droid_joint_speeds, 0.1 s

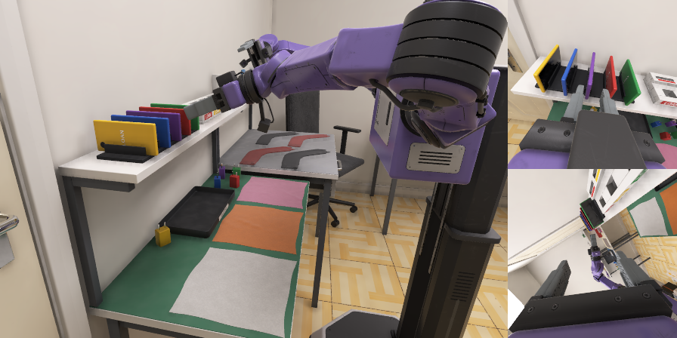R joints 117 68 76 94 147 69 21, 538 -188 1217, 17 95 -26, -36 -18 -92, 85. L joints 139 63 50 131 -121 -67 105, 569 221 1130, 92 -1 -39, -1 -100 0, 32. Torso joints 736. Base. Camera 310 873 1254, 18 -92 -35, -98 -19 2

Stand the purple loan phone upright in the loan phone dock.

[-0.07, -0.06, 0.03, -0.06, 0.05, 0.08, -0.24, 0.10, -0.07, 0.04, -0.04, 0.01, -0.21, 0.05, 0.07, 0.66, 0.000, 0.000, 0.000, 0.00]
